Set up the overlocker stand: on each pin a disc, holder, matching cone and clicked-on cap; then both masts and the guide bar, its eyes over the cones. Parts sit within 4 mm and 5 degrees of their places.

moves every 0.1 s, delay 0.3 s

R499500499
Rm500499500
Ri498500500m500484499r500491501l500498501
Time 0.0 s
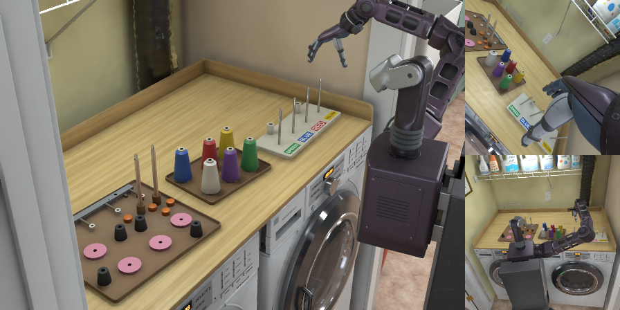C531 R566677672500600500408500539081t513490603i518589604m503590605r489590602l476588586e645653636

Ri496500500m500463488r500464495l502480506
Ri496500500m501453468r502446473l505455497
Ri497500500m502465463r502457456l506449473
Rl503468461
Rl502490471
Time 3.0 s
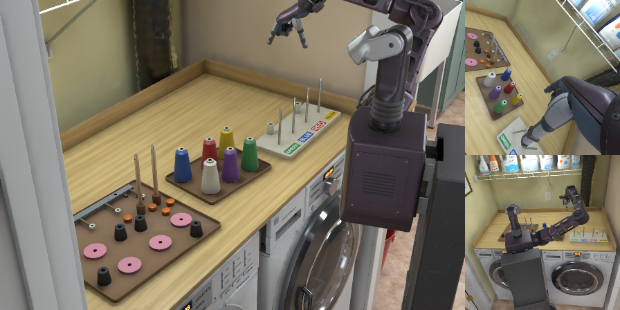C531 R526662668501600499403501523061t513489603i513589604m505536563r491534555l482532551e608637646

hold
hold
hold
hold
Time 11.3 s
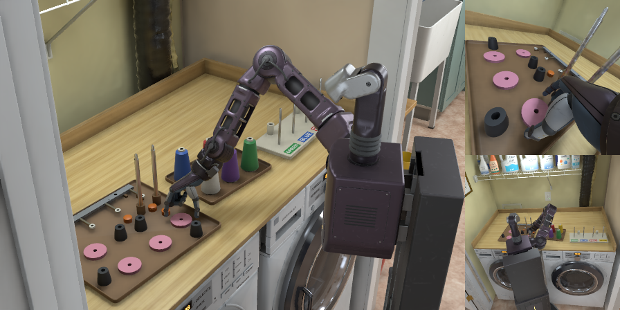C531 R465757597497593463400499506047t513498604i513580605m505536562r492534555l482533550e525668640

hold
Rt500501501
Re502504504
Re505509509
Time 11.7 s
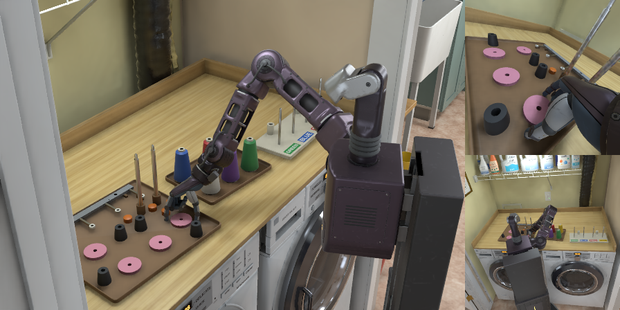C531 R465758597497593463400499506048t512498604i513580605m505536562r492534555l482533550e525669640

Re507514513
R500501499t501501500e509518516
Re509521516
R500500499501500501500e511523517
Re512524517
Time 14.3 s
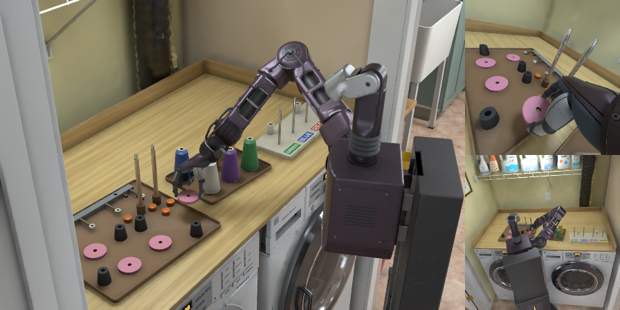C531 R471740608492593463401499517035t513505605i512569605m505537555r492534550l482534545e548664652

R528464540501513499500e552479494
R531469542500512500500e554488495
R534475543500513500500r500501500e555497497
R537480544501514500500e553500495
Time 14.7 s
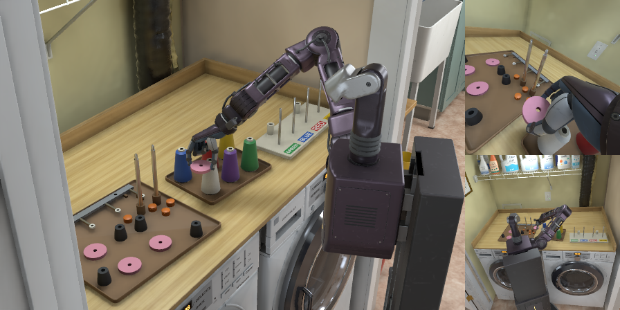C531 R479727621487593465405499532035t513505605i512569605m505537553r492534548l482535543e562657652

R539486544501516499500e549498490
R541490544501518499500e545495485
R541494543501519499500e540494483
R541497544501518499500e536496483
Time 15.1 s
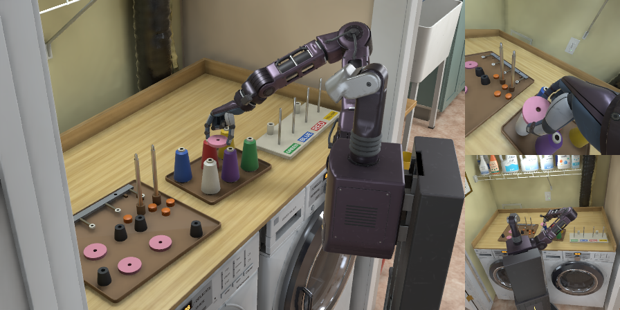C531 R493717640480592468413498549035t513505605i512569605m505538553r492535547l482535543e587654650

R541499545501516499500e533501486
R541501547501514499500e531506489
R539502547501513499500e526509492
R538504548501513499500e522509493
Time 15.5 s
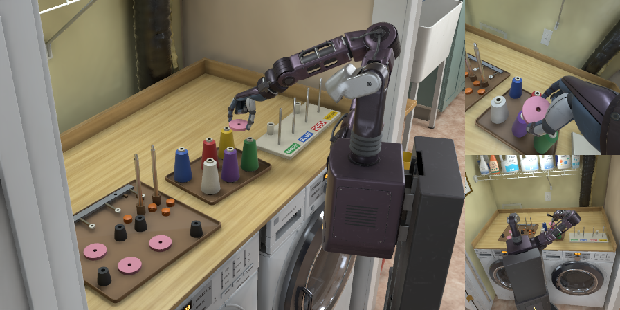C531 R506715654474593472424499566035t513505605i512569605m505538553r492535547l482535543e598653645

R536505548500514499500
R535505547500515499500
R533506545501514499500
R529505539501512499500
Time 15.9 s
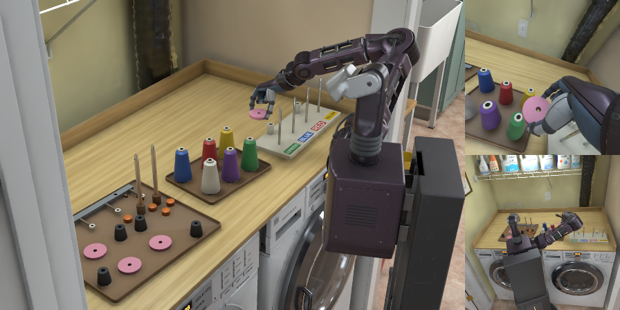C531 R522716674470593478439499579035t513505605i512569605m505538553r492535547l482535543e611657641

R522504530501508500500
R514502519501505500500
R506501509
R501500502500501499500
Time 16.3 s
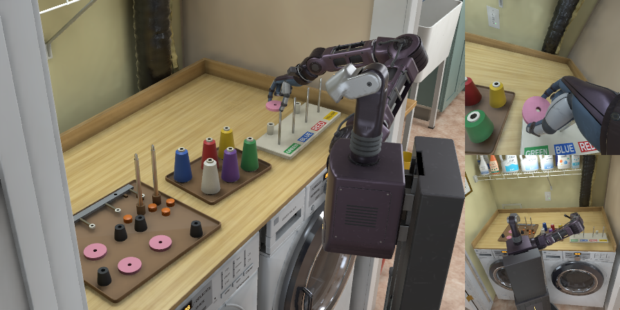C531 R533718689467593483451499587035t513505605i512569605m505538553r492535547l482535543e614659641

hold
hold
hold
hold
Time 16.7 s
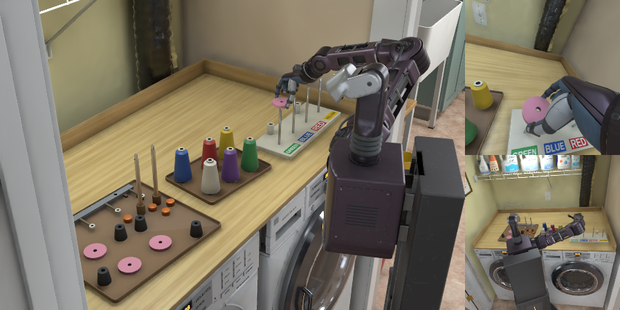C531 R537718695466593484455499589035t513505605i512569605m505538553r492535547l482535543e615661641

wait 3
R498502499
R497504498
R497507498
R498509498
R499511499
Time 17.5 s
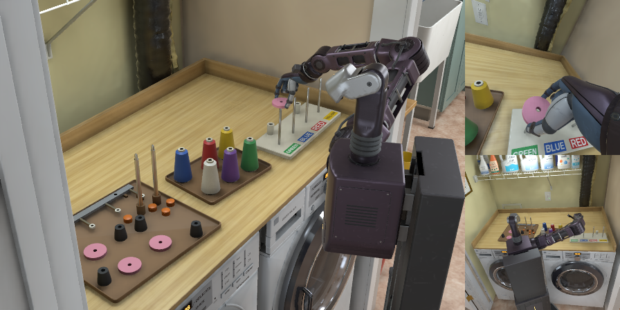C531 R537719694467593484455499589035t513505605i512569605m505538553r492535547l482535543e614661642

R499512499
R499514499
R499517499
R499524498
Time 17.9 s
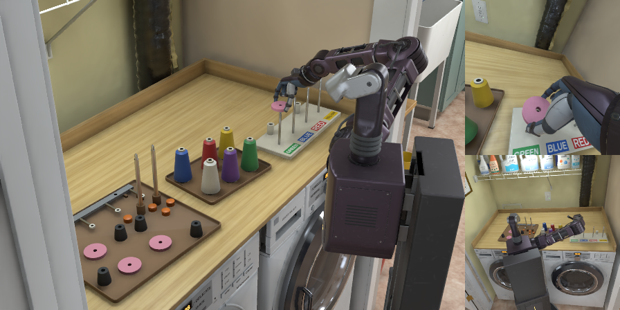C531 R536723694467593484455499589035t513505605i512569605m505538553r492535547l482535543e613661643

R499531498
R498536499
R498537499
R499538498
